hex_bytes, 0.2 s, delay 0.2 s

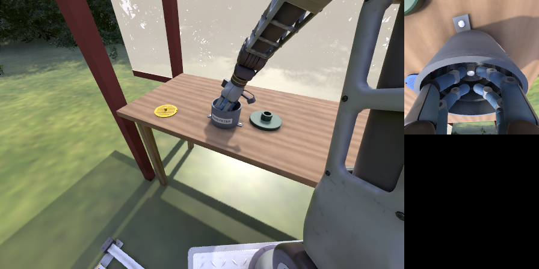R 91 348 542, -26 95 20, -60 0 -80, 16, tips 18 -16 146, 18 16 146, -18 11 144, -18 -12 144. Base. Head -3 42. Camera 394, 0 67 74, 100 0 0

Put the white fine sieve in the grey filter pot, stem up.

7427BC6608297FF877BEF8008157EE8007DA7F180082D8098007D380B800800800800800
